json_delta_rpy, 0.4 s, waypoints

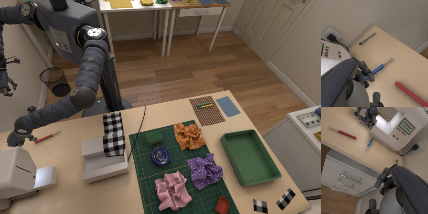R 420 -221 880, 0 0 -100, 82 57 0, 15, tips 17 26 106, 18 68 108, 7 44 75, -10 40 66, -21 39 59. L 581 94 839, -1 0 -100, -61 79 1, 14, tips 17 -25 106, 18 -65 107, 6 -44 74, -10 -40 66, -22 -39 59. Base. Camera 562 821 1677, -54 -23 -81, -49 87 8

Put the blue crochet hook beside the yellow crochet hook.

{"right": {"position": {"x": 0.1, "y": 0.2, "z": 0.3}, "thumb": {"thumb_x": 0.0, "thumb_y": -0.1, "thumb_z": 0.0}, "middle": {"middle_x": 0.0, "middle_y": 0.0, "middle_z": 0.1}, "ring": {"ring_x": -0.1, "ring_y": 0.0, "ring_z": 0.1}, "little": {"little_x": 0.3, "little_y": 0.0, "little_z": 0.0}}, "left": {"position": {"x": 64.9, "y": -61.9, "z": -48.9}, "rotation": {"roll": 0.1, "pitch": -0.7, "yaw": 1.5}, "grip": 0.16, "thumb": {"thumb_x": 0.0, "thumb_y": -0.3, "thumb_z": 0.4}, "index": {"index_x": -0.5, "index_y": -2.7, "index_z": 1.0}, "middle": {"middle_x": 0.2, "middle_y": -0.1, "middle_z": 1.0}, "ring": {"ring_x": 0.0, "ring_y": -0.2, "ring_z": 0.7}, "little": {"little_x": 0.2, "little_y": 0.1, "little_z": -0.3}}}
